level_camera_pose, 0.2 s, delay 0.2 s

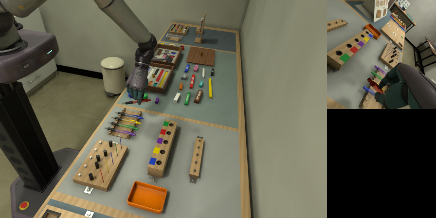R -68 546 700, -4 100 1, -24 0 -97, 0, tips 15 36 124, 16 57 125, 7 45 63, -10 43 56, -22 42 51. Base. Camera 649, 3 64 77, 100 -5 0
R483637425496600501476500403000t500500500i500500500m500500500r500500500l500500500 B500500500

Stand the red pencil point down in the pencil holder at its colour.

R490628417528596493476500403000t502511497i502490497
